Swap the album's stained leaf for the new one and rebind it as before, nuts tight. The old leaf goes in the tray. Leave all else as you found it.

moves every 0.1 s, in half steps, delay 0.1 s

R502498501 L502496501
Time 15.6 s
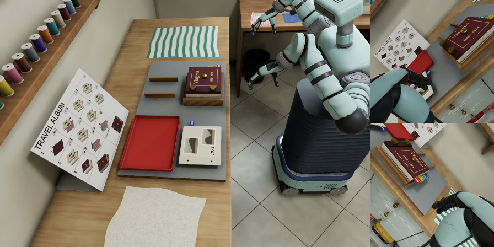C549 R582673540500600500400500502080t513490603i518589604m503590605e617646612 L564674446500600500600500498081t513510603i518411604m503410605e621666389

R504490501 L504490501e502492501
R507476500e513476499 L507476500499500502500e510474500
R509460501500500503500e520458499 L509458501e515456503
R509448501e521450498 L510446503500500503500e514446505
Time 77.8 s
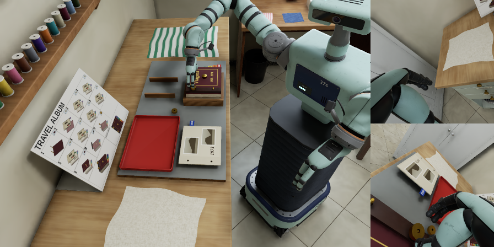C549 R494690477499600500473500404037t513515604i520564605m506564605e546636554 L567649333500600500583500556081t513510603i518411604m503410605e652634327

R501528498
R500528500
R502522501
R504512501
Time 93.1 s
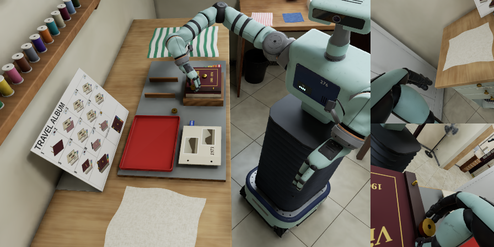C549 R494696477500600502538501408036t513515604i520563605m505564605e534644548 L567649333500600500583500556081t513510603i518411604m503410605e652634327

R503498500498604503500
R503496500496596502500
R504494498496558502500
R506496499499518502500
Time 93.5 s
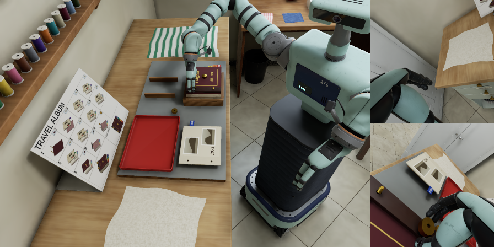C549 R494696477500600501476501403036t513515604i520563605m505564605e544636553 L567649333500600500583500556081t513510603i518411604m503410605e652634327

R503498500499502502500
hold
hold
Rt500503500i500497500m500497500
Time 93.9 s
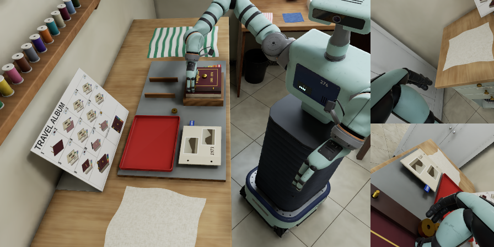C549 R494696476500600500473500404036t513515604i520563605m505564605e545635553 L567649333500600500583500556081t513510603i518411604m503410605e652634327

Rt500505500i500495500m500495500
Ri500495500m500495500
Rt500504500i500495500m500495500
Rt500504500i500495500m500495500
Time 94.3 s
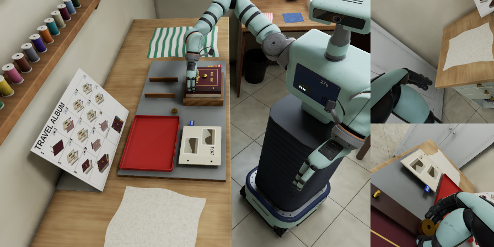C549 R494696476500600500473500404025t513520604i520558605m505558605e545635553 L567649333500600500583500556081t513510603i518411604m503410605e652634327

Ri500495500m500495500
Rt500501500i500495500m500495500
Rt500504499i499498499m500498499
Rt501513496i499494498m500495497
Rt502522493i498491497m500491496
R503496502500496500500t502523492i498489497m500490496
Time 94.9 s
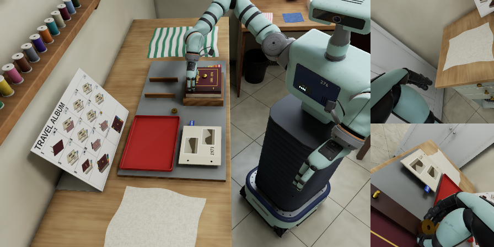C549 R494696476500600500473500404019t514522604i520554605m505555605e545635553 L567649333500600500583500556081t513510603i518411604m503410605e652634327

R502496501500478500500t501523492i498488496m499489495
R502498501500452500500m499488495
R502498501502422501500
R502498501503398500500
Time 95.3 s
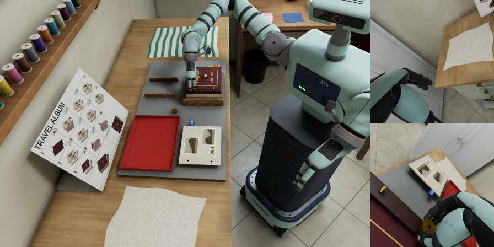C549 R495696477500600500491500400018t514524604i520554605m505554605e543637552 L567649333500600500583500556081t513510603i518411604m503410605e652634327

R502498501501386498500e426556452
R502498501500384500500
R502498501502384501500
R502498501503386500500e441522421
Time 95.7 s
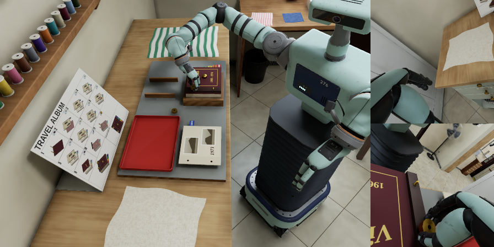C549 R494696477499600499576500435017t513524604i520554605m505555605e525650539 L567649333500600500583500556081t513510603i518411604m503410605e652634327

R503498500503386500500
R503496500503384500500
R503496500503384500500
R503496500502386501500
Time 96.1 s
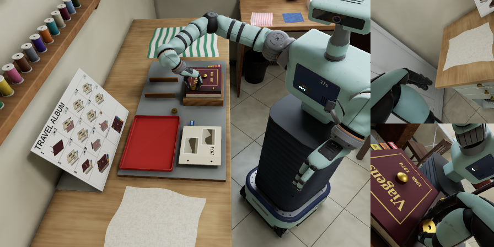C549 R494696477500600499598500518017t514524604i520554605m505554605e517647524 L567649333500600500583500556081t513510603i518411604m503410605e652634327

R503496500503386502500
R503496500503384502500
R503496500502384501500
R504496501502384501500
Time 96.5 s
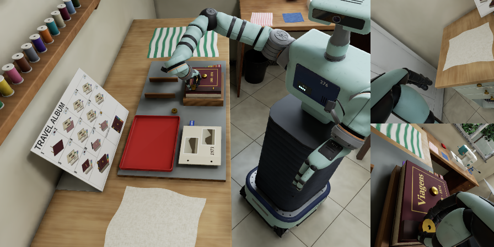C549 R494696477500600500549500587017t514524604i520554605m505554605e517637518 L567649333500600500583500556081t513510603i518411604m503410605e652634327

R503496502502384501500
R502496501502384501500t499522492
R503496502500384500500
R503496502500384500500
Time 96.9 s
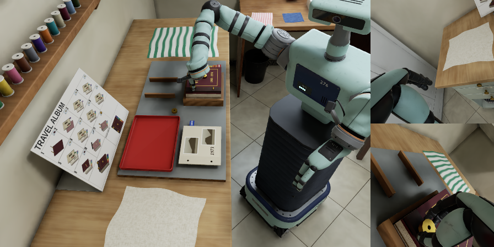C549 R494696476500600500474500597017t514524604i520554605m505554605e520632522 L567649333500600500583500556081t513510603i518411604m503410605e652634327

R503496502500384500500
R503496502500392500500
R503496502499434502500
R503496502497478500500
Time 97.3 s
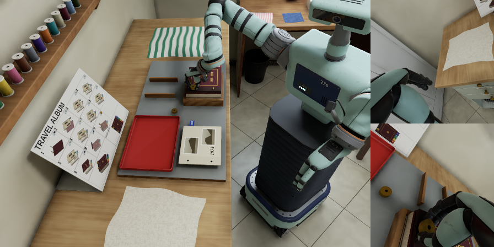C549 R494696476500600501407499538017t514524604i520554605m505554605e530635540 L567649333500600500583500556081t513510603i518411604m503410605e652634327

hold
hold
Rt499517495i499492498m500492497
R503496502499502502500t500506499i500497499m500497499
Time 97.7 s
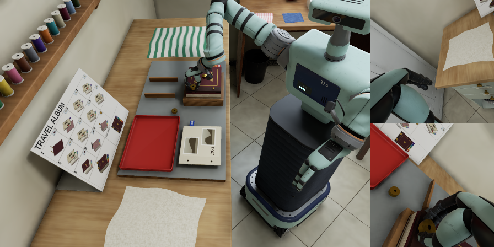C549 R494696476500600500406500534017t514524604i520554605m505554605e530635541 L567649333500600500583500556081t513510603i518411604m503410605e652634327

R503496502500506500500t500499500i500501500m500501500
R502496501500510500500t500499500
R502498501500520500500t500498500i499501500m500501500
R502498501500536500500t500498500i500502500m500502500
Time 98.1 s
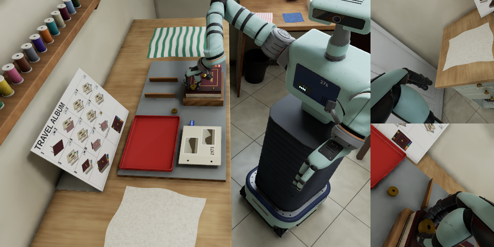C549 R494696477500600500408500540022t514521604i520555605m505556605e529635538 L567649333500600500583500556081t513510603i518411604m503410605e652634327

R502496501500564500500t500495500i500506500m500506500
R502496501500592500500t500495500i500508500m500507500
R503498500502604501500t499496500i500506500
R501498498502604501500m501502500
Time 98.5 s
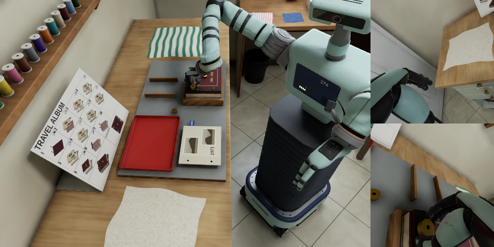C549 R494696477500600500444500583032t514517604i520562605m505562605e522633526 L567649333500600500583500556081t513510603i518411604m503410605e652634327

R502498501500604500500
R503496502500604500500
R503496502500604500500i500499500
R503498502500604500500e489516485
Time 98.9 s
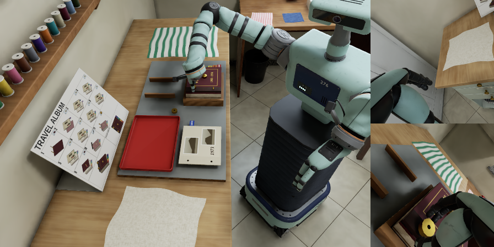C549 R494696476500600500521500598035t513516604i520564605m506563605e517636518 L567649333500600500583500556081t513510603i518411604m503410605e652634327

R502498501500604500500
R500498503500604500500
R500498503500604500500
R503498502499604502500
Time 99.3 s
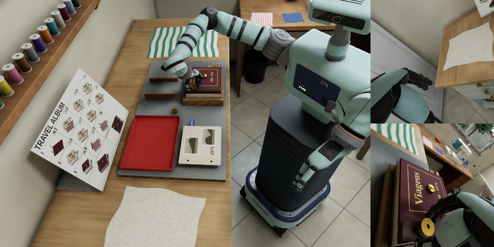C549 R494696476500600500580500560035t513516604i520563605m506563605e516640519 L567649333500600500583500556081t513510603i518411604m503410605e652634327

R503498502499604502500
R502498504500604500500
R503498502499604502500
R503498500499604502500
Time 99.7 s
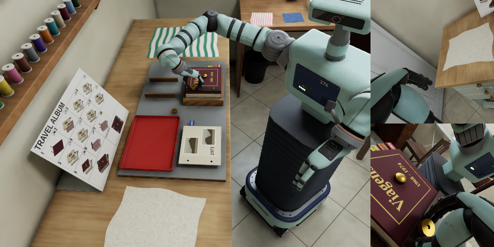C549 R494696477500600501599500484035t513516604i520563605m506563605e519648530 L567649333500600500583500556081t513510603i518411604m503410605e652634327

R503496500497604500500
R502496501496604502500
R502496501498606503500
R503496500499604502500
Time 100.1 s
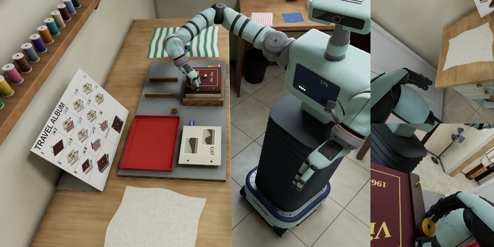C549 R494696477500600501548501412035t513515604i520563605m506563605e534643547 L567649333500600500583500556081t513510603i518411604m503410605e652634327

R506496499499604502500 L503498500
R504496498498596503500
R504496498496558502500
R504496498498518503500
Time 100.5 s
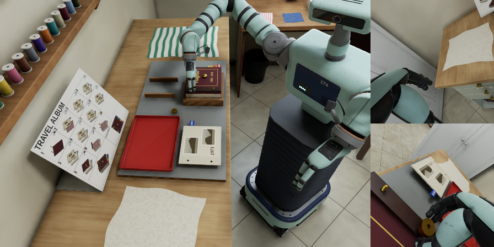C549 R494696477501600501476501403035t513515604i520563605m506563605e545636553 L567649333500600500583500556081t513510603i518411604m503410605e652634327

hold
R502498501499500502500
hold
hold
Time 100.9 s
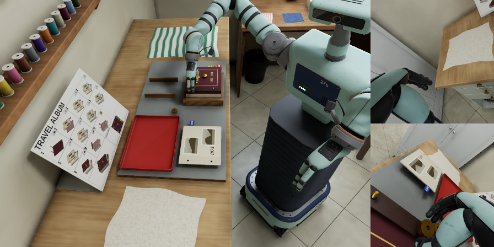C549 R494696476500600500472500404035t513515604i520563605m506563605e545636553 L567649333500600500583500556081t513510603i518411604m503410605e652634327

Rt500503500i500497500m500497500
Rt500505500i500495500m500495500
Ri500495500m500495500
Rt500504500i500495500m500495500
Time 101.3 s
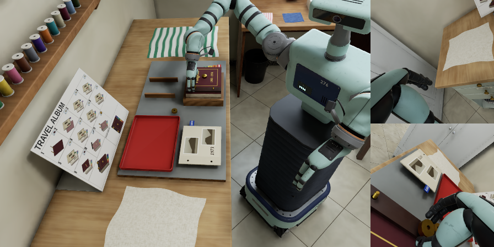C549 R494696476499600500473500404030t513518604i520560605m506561605e545636553 L567649333500600500583500556081t513510603i518411604m503410605e652634327

Rt500504500i500495500m500495500
Rt500499500i500495500m500495500
Ri500494500m500495500
Rt500505499i500498499m500498499
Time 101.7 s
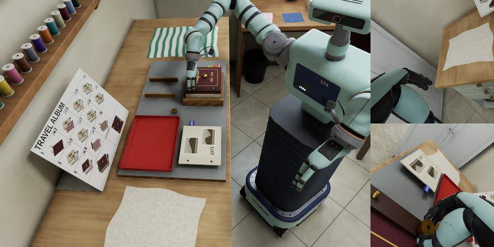C549 R494696476499600500473500404022t513519605i520555606m506555606e545636553 L567649333500600500583500556081t513510603i518411604m503410605e652634327

Rt501516496i499495498m499495497
Rt502525492i498491496m499491495
R503498502500496500500t502526491i498489496m499490495
R503496500501476498500
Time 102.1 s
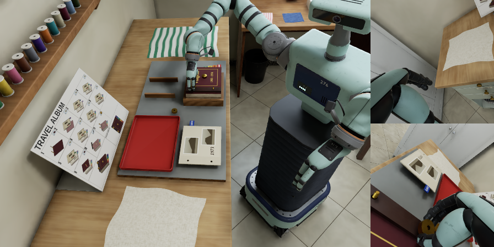C549 R495696477500600500473500404018t513522604i520554605m505554605e545636553 L567649333500600500583500556081t513510603i518411604m503410605e652634327

R500496500503452500500t501516495i499492497m500492497
R500498500502422501500t501517495i499491498
R502498501500396500500t500520494i498490497m500491497
R502498501501386498500t500522493i498489497m500489496
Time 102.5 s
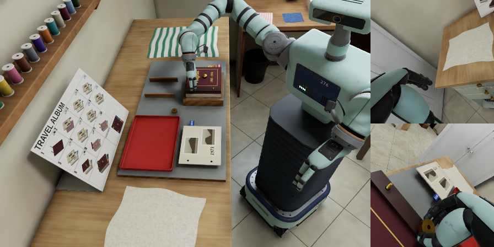C549 R495696477499600501509501400018t514523604i520554605m505554605e539640551 L567649333500600500583500556081t513510603i518411604m503410605e652634327

R500498500501386498500t501523492i498488496e426542435
R500498500501384498500
R503498500500384500500t501522492m499488495
R503498500502384501500
